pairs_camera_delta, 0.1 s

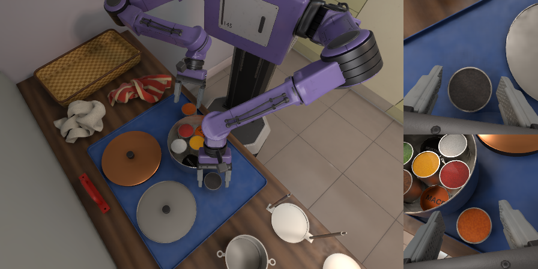R -52 -121 827, -18 89 42, -95 -26 15, 75. L 38 153 730, -1 85 53, -100 -1 1, 75. Base. Camera 774, 0 -47 -88

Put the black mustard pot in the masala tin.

R: position x=+0 y=+0 z=+0 | L: position x=-1 y=+0 z=-1 rotation rx=+0.5 ry=+0.3 rz=+0.4 grip=-29 | base forward=+0 left=+0 turn_left=+0.0
